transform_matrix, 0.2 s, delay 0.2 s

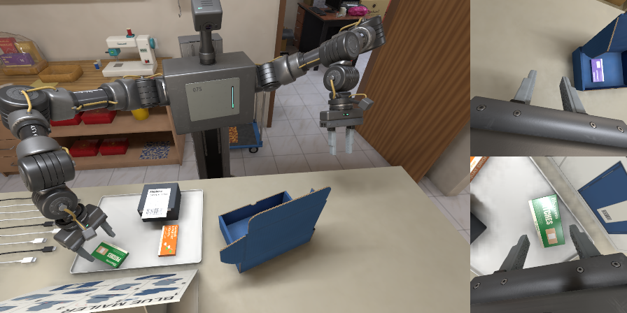R 556 -442 901, 8 11 -99, 79 -62 0, 69. L 552 302 1084, 53 -7 -85, -12 -99 0, 41. Base. Camera 969 -145 1544, -71 19 -68, 27 96 -1
right matrix: 0.614 0.785 0.083 0.556 0.777 -0.619 0.110 -0.442 0.137 -0.003 -0.991 0.901; gripper: 0.069
left matrix: 0.842 -0.121 0.525 0.552 -0.102 -0.993 -0.066 0.302 0.529 0.002 -0.849 1.084; gripper: 0.041
base: 0.000 0.000 0.000

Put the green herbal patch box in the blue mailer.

right matrix: 0.611 0.787 0.080 0.554 0.779 -0.617 0.110 -0.443 0.136 -0.005 -0.991 0.861; gripper: 0.063
left matrix: 0.843 -0.121 0.525 0.552 -0.101 -0.993 -0.066 0.302 0.529 0.002 -0.849 1.084
